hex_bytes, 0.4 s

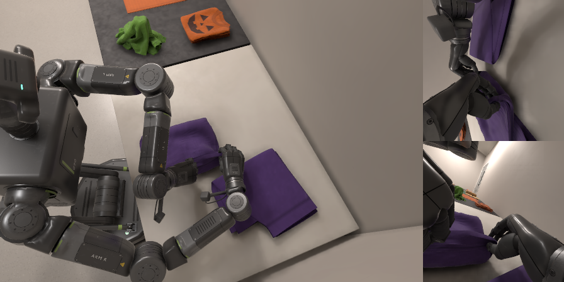R 50 831 330, -21 77 60, 11 -59 80, 8, tips 16 36 124, 21 59 126, 4 59 125, -13 58 122, -28 61 110. L -87 836 267, -19 84 51, -98 -15 -12, 10, tips 15 -35 124, 21 -60 125, 4 -61 126, -13 -60 122, -28 -61 109. Base. Camera 1682, 1 91 42, 100 -2 0

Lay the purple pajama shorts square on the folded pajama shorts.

7EC7C57AE8CB7B2809B9B7FF7C07FE7FD8587FF7FF84B7FF8008548008068578008477EC7CF82C8707FEB037FD8477FE80579B8028017907FC80079E7FE8007A6800800800800
